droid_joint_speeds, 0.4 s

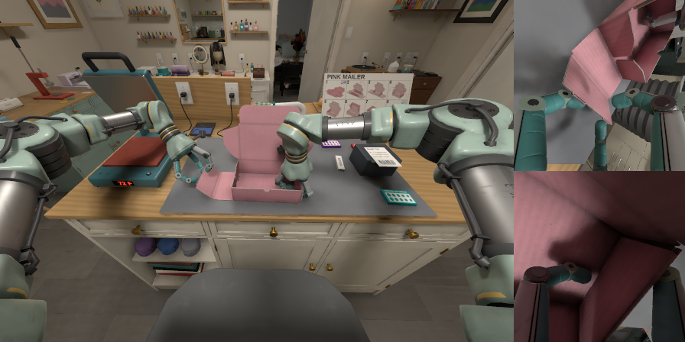R joints 104 24 -108 99 -119 101 -45, 516 -128 874, 11 -17 -98, -6 -98 17, 35, tips 0 -21 128, 24 14 132, -23 15 133. L joints 101 36 -112 64 -66 105 -114, 531 188 919, -35 -58 -73, -5 -77 64, 42, tips 0 28 132, 24 -16 133, -28 -14 134. Torso joints 265. Base. Head 1 41. Camera 108 2 1309, 75 1 -66, 2 -100 0

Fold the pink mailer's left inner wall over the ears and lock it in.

[0.00, 0.00, 0.00, -0.02, 0.00, 0.00, -0.01, 0.73, 0.000, 0.000, 0.000, 0.000, 0.000, 0.000, 0.000, 0.000, 0.000, -0.06, 0.39, 0.16, 0.61, 0.23, -0.96, 0.61, 0.71, 0.000, 0.000, 0.000, 0.000, 0.004, 0.001, 0.006, 0.000, -0.001, 0.000, 0.000, 0.000, 0.002, 0.00, 0.00]
